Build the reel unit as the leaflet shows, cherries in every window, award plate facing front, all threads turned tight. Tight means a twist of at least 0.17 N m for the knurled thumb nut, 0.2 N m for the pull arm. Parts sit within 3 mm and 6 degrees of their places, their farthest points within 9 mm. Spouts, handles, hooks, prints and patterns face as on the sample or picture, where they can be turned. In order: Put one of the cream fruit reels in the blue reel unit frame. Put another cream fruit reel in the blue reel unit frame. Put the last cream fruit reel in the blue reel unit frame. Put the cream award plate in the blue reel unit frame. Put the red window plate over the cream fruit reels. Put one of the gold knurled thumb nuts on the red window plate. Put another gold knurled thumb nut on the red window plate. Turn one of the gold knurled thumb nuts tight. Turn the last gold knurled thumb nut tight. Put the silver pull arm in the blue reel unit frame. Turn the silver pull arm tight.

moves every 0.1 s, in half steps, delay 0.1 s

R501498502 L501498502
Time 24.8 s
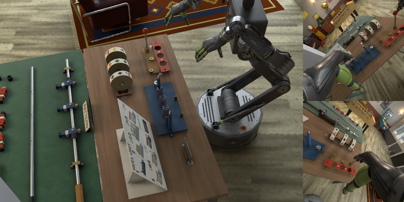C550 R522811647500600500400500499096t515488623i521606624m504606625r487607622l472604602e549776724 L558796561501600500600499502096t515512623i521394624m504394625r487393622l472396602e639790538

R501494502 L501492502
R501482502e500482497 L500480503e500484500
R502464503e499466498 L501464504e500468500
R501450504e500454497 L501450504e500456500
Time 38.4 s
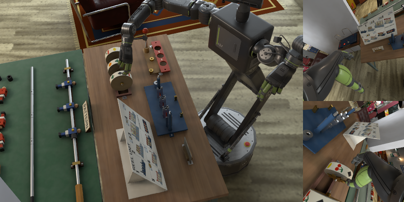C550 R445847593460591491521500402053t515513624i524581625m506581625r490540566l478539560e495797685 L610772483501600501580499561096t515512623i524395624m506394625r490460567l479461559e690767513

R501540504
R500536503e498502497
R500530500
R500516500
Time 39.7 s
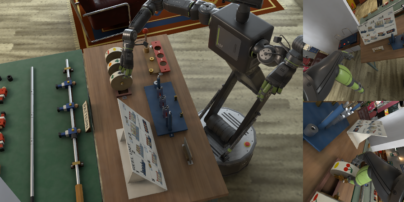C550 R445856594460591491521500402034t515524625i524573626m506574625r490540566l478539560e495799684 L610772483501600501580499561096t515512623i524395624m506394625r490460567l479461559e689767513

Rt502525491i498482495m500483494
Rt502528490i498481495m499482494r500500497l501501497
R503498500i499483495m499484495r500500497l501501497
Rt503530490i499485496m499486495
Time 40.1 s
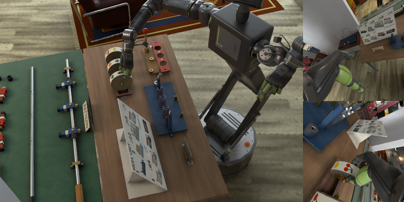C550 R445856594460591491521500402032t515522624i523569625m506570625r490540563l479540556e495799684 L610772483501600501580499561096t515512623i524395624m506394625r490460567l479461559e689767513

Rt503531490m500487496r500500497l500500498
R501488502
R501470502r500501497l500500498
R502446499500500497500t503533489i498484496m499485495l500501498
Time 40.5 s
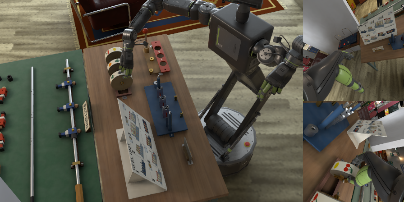C550 R445854594460591491521500402032t515522624i524569625m507570625r490540559l479540553e495798685 L610772483501600501580499561096t515512623i524395624m506394625r490460567l479461559e689767513

R504428499502500493500t503536486i497482495m499483493r500501498
R508412494503498488500t504540484i497480494m499481492r500501498l500501499
R512400489503498480500t505542482i497479493m499480491l500501499
R519400476503498478500
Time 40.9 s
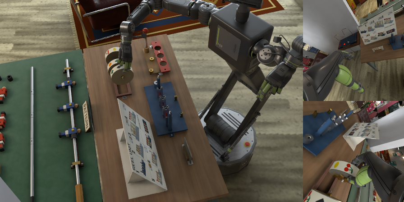C550 R446840593467594492522500402032t515523624i524569625m506570625r490542557l478541552e494796683 L610772483501600501580499561096t515512623i524395624m506394625r490460567l479461559e689767513

R533414457505500476500r499501499e479470453
R546434438505500476500e476466438
R553454425505500476500
R559468418505500476500
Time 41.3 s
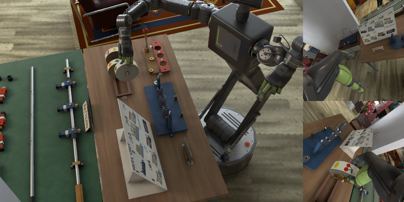C550 R455824580487599496522499402032t515523624i523569625m506570625r490542556l478542551e488789670 L610773483501600501580499561096t515512623i524395624m506394625r490460567l479461559e689767513

R557470417505500476500
R559472418506500478500
R557472419506500478500e492480423
R559474418505500476500e497484422
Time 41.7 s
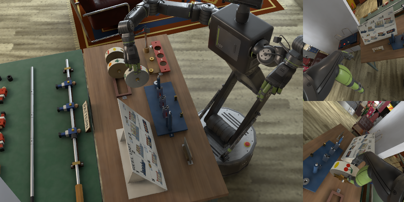C550 R468818562504600500521499402032t515523624i523569625m506570625r490543556l478542551e485785653 L610772483501600501580499561096t515512623i524395624m506394625r490460567l479461559e690767513

R561478421505500476500e500486420
R569496433505500476500e502500436
R577514449504500475500e501512454
R577540467504500475500e498528471
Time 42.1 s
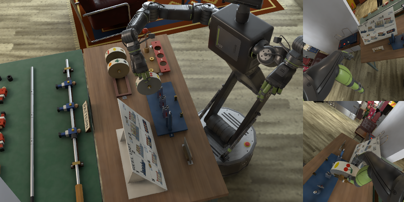C550 R481817548520598504521499402032t515523624i523569625m506570625r490543556l478542551e485784641 L610773482501600501580499561096t515512623i524395624m506394625r490460567l479461559e690767513

R571560484505500476500e498536487
R554574495504500482500e498540497
R532582499
R514572502500502497500
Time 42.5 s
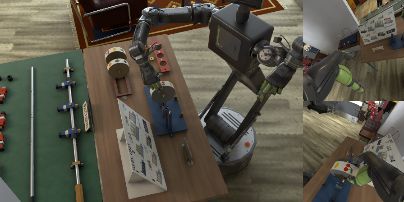C550 R496833544534594507521499402032t515523624i523569625m506570625r490543556l478542551e485793637 L610772483501600501580499561096t515512623i524395624m506394625r490460567l479461559e690767513

R505554504
R501528502499500498500
R500510503
hold
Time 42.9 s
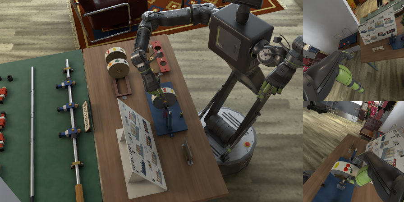C550 R496842544535593507521499402032t515523624i523569625m506570625r490543556l478542551e485798638 L610773482501600501580499561096t515512623i524395624m506394625r490460567l479461559e690767513

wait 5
R501496504
hold
hold
hold
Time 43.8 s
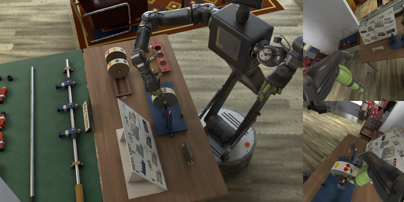C550 R496842544535593507521499402032t515523624i523569625m506570625r490543556l478542551e485798638 L610773483501600501580499561096t515512623i524395624m506394625r490460567l479461559e690767513

R501510502503500500500
R501526502504500502500
R502530503
R502524503501500502500
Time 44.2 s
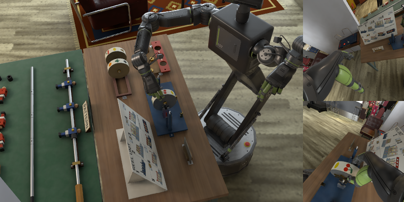C550 R497847544534594509521501402032t515523624i523569625m506570625r490543556l478542551e485800637 L610773482501600501580499561096t515512623i524395624m506394625r490460567l479461559e690767513

R500518503e500500497
R500516503
R500512503
R501510502
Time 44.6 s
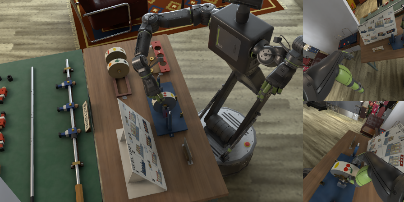C550 R497851544533594509521502402032t515523625i523569625m506570625r490543556l478542551e485801637 L610773483501600501580499561096t515512623i524395624m506394625r490460567l479461559e689767513

hold
R501502504
hold
hold
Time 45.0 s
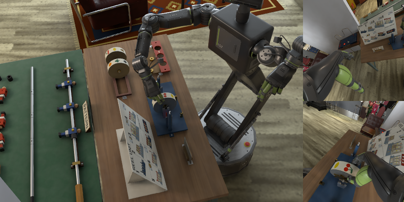C550 R497852544533594509521502402032t515523624i523569625m506570625r490543556l478542551e485801637 L610773482501600501579499561096t515512623i524395624m506394625r490460567l479461559e689767513

R500496503
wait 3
R500496503500500500500
hold
hold
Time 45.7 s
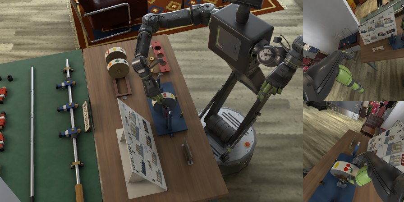C550 R496852544533594510521502402032t515523624i523569625m506570625r490543556l478542551e485801636 L610773483501600501580499561096t515512623i524395624m506394625r490460567l479461559e689767513

Rt504542482m500481492
Rt503540484i499480494m500482493
R502498503t501520495i500490498m500491497
Rt500499500i499500500m499500500
Rt500497500i499503500m499502500
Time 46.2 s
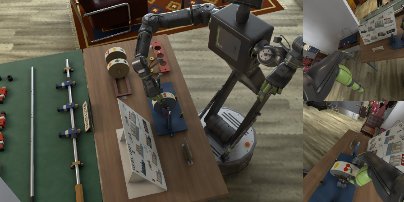C550 R497852544533594509521502402032t515523625i524570626m507570625r490543556l478542551e485801636 L610773483501600501580499561096t515512623i524395624m506394625r490460567l479461559e689767513

R500498503t500496500i499504500m499504500
Rt500491499i500510500m500510500r500499502l500499502
Ri500507500r500499504l501498503
Rt500497500i500503500m501503500r501497505l501498506
